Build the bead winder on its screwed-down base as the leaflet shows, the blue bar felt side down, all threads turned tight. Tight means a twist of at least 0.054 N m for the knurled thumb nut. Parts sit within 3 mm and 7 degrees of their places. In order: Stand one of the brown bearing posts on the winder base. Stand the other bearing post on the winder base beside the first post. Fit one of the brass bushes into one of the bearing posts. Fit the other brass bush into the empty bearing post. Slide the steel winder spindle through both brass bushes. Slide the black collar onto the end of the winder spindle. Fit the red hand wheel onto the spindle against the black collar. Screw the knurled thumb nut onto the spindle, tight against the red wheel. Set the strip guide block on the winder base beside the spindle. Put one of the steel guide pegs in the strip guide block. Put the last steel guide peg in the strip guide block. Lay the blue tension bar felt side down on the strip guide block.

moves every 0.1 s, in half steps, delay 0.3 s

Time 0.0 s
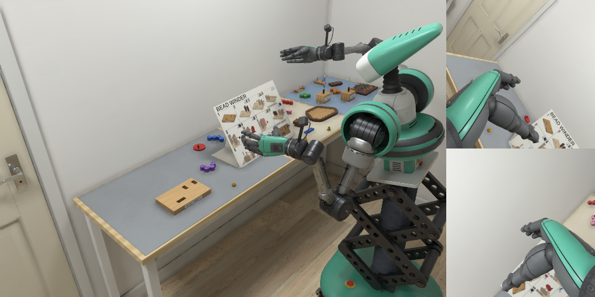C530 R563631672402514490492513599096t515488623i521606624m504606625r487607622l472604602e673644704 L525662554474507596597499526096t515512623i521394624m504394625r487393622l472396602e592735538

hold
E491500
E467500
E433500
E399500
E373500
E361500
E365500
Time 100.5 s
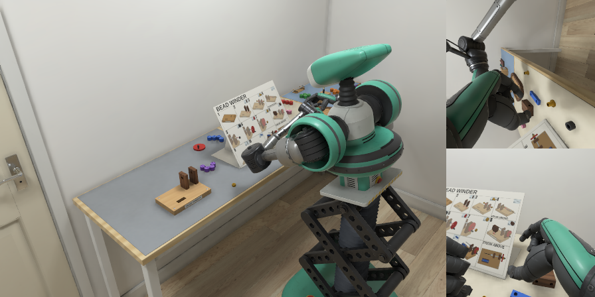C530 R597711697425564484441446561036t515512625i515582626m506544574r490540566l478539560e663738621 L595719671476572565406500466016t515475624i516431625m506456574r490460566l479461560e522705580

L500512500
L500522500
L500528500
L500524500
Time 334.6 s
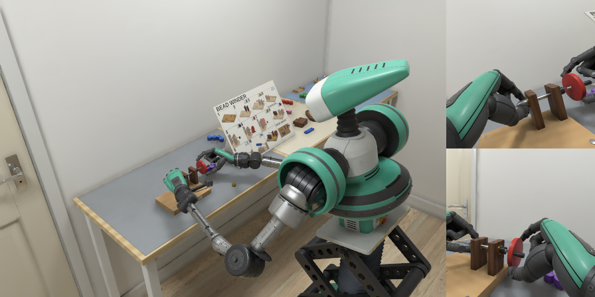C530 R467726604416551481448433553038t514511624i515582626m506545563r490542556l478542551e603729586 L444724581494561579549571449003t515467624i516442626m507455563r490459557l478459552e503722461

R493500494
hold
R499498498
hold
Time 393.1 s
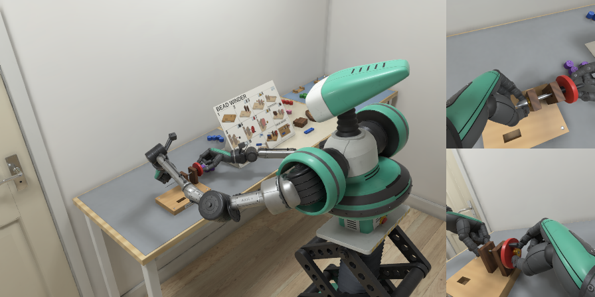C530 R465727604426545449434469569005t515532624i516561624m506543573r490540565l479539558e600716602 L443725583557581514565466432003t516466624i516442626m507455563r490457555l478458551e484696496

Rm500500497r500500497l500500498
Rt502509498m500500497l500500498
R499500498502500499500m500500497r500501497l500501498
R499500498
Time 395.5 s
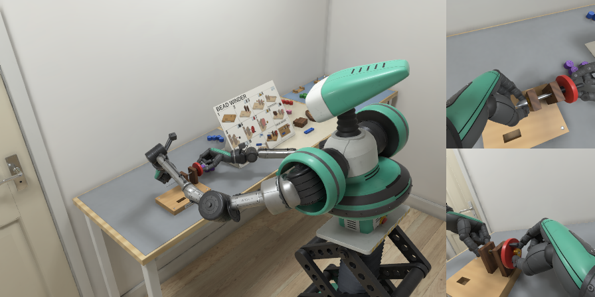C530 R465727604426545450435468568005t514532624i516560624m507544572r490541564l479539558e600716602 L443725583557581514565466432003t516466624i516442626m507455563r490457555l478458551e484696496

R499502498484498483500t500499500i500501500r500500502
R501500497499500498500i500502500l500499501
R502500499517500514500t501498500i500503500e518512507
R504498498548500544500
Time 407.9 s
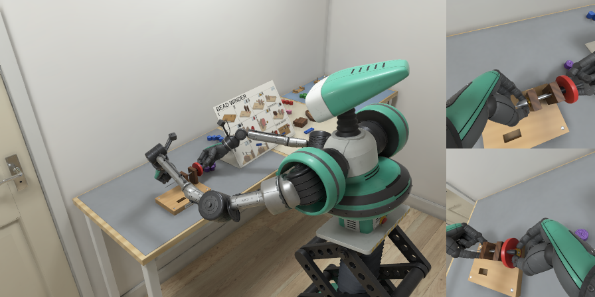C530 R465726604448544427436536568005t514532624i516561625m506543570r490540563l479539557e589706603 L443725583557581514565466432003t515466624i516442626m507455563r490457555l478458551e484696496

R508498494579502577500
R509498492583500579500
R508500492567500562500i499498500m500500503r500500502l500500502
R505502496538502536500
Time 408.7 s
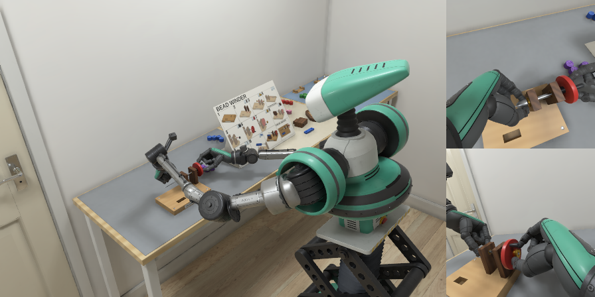C530 R465726604421542456439451563010t515529624i515564625m506543573r490540565l478539559e602717603 L443725583557581514565466432003t515466624i516442626m507455563r490457555l478458551e484696496

R493496505428498431500t501511497i501491497
R492498506417498421500i501493498m500500497r500500497
R495500502427500427500m500500497r500500497l501501497
R497500499459498457500m500500497
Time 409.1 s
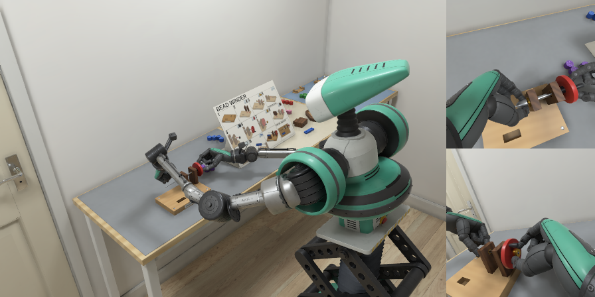C530 R465727604426545450434469569006t515531624i516562624m506543573r490540565l479539559e600716603 L443725583557581514565466432003t515466624i516442626m507455563r490457555l478458551e484696496

Rm500500497r500500497
R502500499499500498500t502508498i501493498m500500497r500501497l500500498
hold
Rm500500497r500501497l500500498
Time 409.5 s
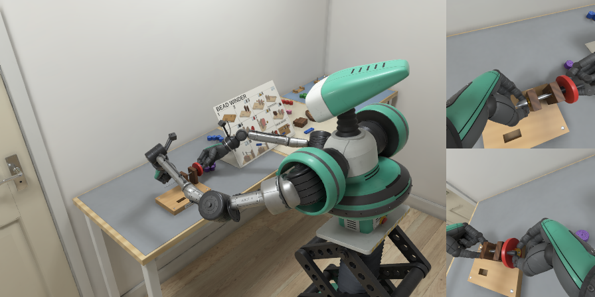C530 R465726604447544428435534568005t514533623i516561624m506543569r490540561l479540555e590706603 L443725583557581514565466432003t515466624i516442626m507455563r490457555l478458551e484696496

hold
Rt501505499i501496499r500500499
R500500500498500496500t500501500i500499500m500500501r500500501l500500501
Rt500499500i500501500m500500502
R499498498500500500500t500499500i500502500r500500501
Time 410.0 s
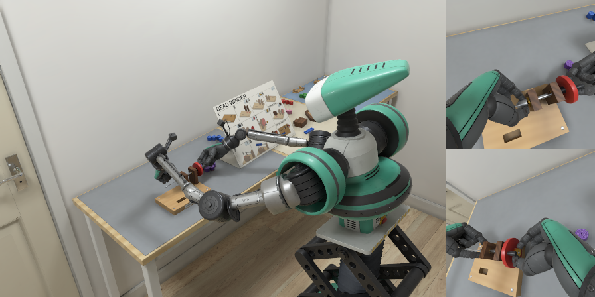C530 R465726604447544428436535568005t515533623i516561624m507543565r490541557l479540552e590706603 L443725583557581514565466432003t515466624i516442626m507455563r490457555l478458551e484696496

R502498499515500515500e518512507
R505498498546500545500
R507498497575500572500
R510500493586500582500i500499500
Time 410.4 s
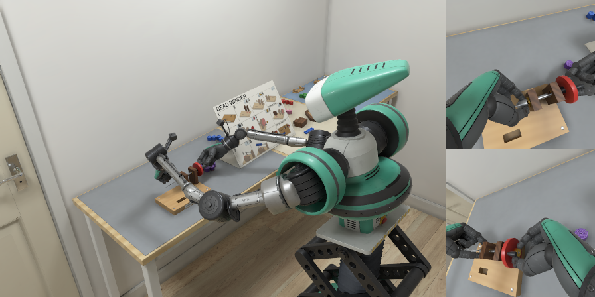C530 R465726604448545427436536568007t514531624i516563624m507543566r490541558l479540553e589706603 L443725583557581514565466432003t515466624i516442626m507455563r490457555l478458551e484696496

R508500492576502574500t500499500i499500501m500500508r500499508l500499506
R506502493544502546500
R502502499517500519500t500499501i499498501
R501500502502500504500t500503500i500499500
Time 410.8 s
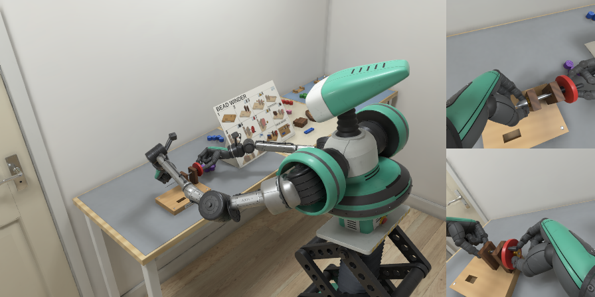C530 R465726604429547447432476570008t515530624i516563624m507543566r490541558l479540553e600715603 L443725583557581514565466432003t516466624i516442626m507455563r490457555l478458551e484696496

R499498503485500485500t501508498i501494498m500500498r500501498l501500499
R495498504452500456500t501513497i501491497m500500497r500500497l501501497e485494496
R493498505426500430500m500500497
R492500508414500418500i501492498m500500497r500500497l501500497
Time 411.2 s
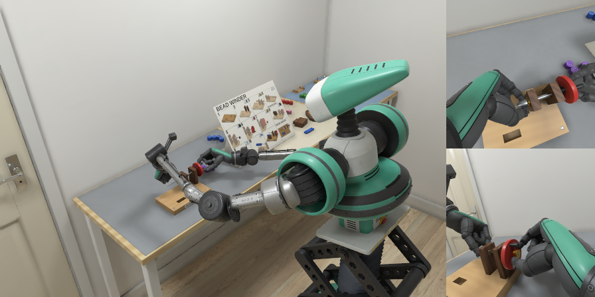C530 R465726604420541456440450562009t515529624i515562625m507543574r490540566l478539559e602716603 L443725583557581514565466432003t515466624i516442626m507455563r490457555l478458551e484696496

R495502502424498426500t501506499i501495499m500500499r500500499l500500499
R497500499456498454500t500501500i500499500m500500501r500500501l500500501
R499500498485498480500t500499500i500501500l500500502
R501500497499498498500t501498500i500502500
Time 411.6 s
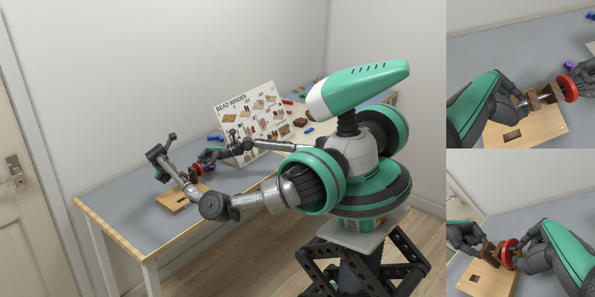C530 R465726604438546436432509573005t514533624i516561625m507544571r491540563l479540556e595711603 L443725583557581514565466432003t516466624i516442626m507455563r490457555l478458551e484696496

R502500499518500516500t501498500i500502500
R504498498549502546500e548540505
R507498495574502570500i500502500
R509498492584500581500t500499499i500501500
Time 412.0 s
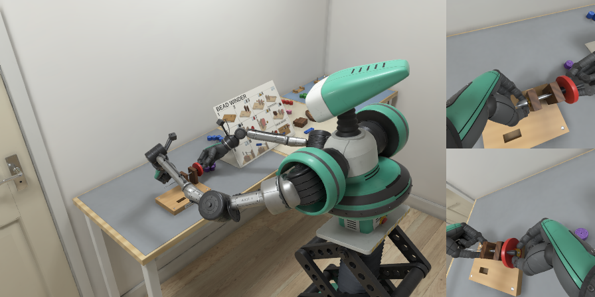C530 R465726604448544427436537567007t514531624i516562625m507544572r491540564l479540557e589706603 L443725583557581514565466432003t515466624i516442626m507455563r490457555l478458551e484696496

R509500492576500574500t500501500i500498501m499500502r499500502l500500502
R507502495547502547500t500505499i500498499
R502502499520502520500t501509498i501494498m500500499r500501499l500500499
R499500498503500503500t501513497i501490497m500500497r500500497
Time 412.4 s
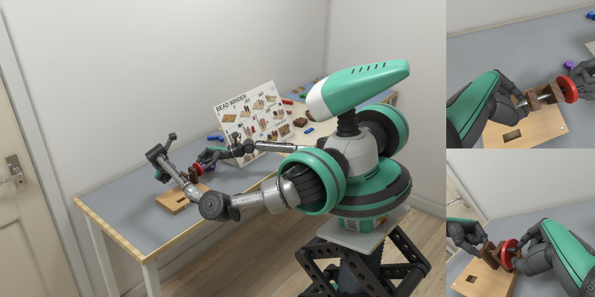C530 R465726604429547447433477570010t515529624i516564625m507544572r491540564l479539557e599715603 L443725583557581514565466432003t515466624i516442626m507455563r490457555l478458551e484696496

R498498501488500488500t500509498i500493498r500500497
R495498504456500460500m500500497r500500497l501501498e487498495
R494498507430498435500i501493498m500500497r500500497l501501498
R492500508417498421500t501509498i501493498m500500497l501501498
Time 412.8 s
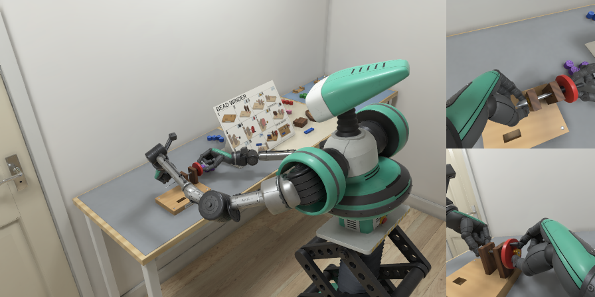C530 R465726604420542457440450562005t516533623i516561624m506544572r490540564l479540557e602716603 L443725583557581514565466432003t516466624i516442626m507455563r490457555l478458551e484696496

R493504505422498423500t501507498i501495498l500500499
R496502500449498448500t500502500i500499500m500500501r500500501l500500501
R499502498479500477500t500499500i500501500m500500502
R501502497498500496500i500502500
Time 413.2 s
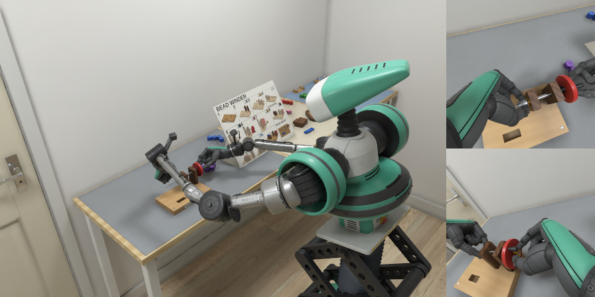C530 R465726604438547437431505572005t515533624i516560624m506544568r490540561l479540555e596712603 L443725583557581514565466432003t516466624i516442626m507455563r490457555l478458551e484696496

R502500499513500510500t500498500i500502500
R504498498541500539500t500498500i499502500
R505498496571502567500i499502500
R509500492584502581500
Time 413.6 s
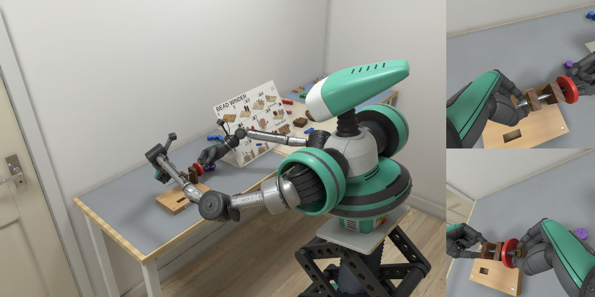C530 R465726604448544427436537568006t514531624i516562624m506544569r490540562l479540556e589706603 L443725583557581514565466432003t515466624i516442626m507455563r490457555l478458551e484696496

R509500492580500578500i500501501m500500505r500500504l500499504
R507500495554500553500i500499501
R504500498524502524500i500498501l500499503
Rt501503500i500499500m500500501
